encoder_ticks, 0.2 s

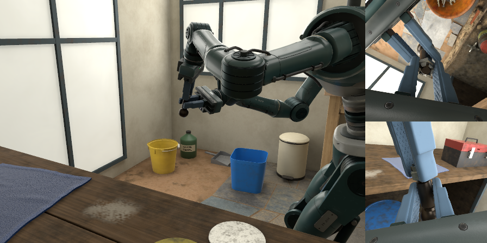R joints 25 -9 -45 85 -135 22 -54, 487 232 164, 49 87 -1, 81 -45 38, 20. L joints 66 60 -55 114 -100 85 -123, 474 237 196, 31 -23 -92, -9 96 -27, 21. Torso joints 431. Camera 11 1098 382, 47 -84 -28, -87 -49 -1
2328,1943,1534,3012,512,2301,1437,20,2798,2735,1418,3347,909,3013,644,21,431

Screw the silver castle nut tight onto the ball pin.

2327,1942,1535,3014,510,2302,1439,0,2806,2736,1409,3343,912,3011,396,33,431
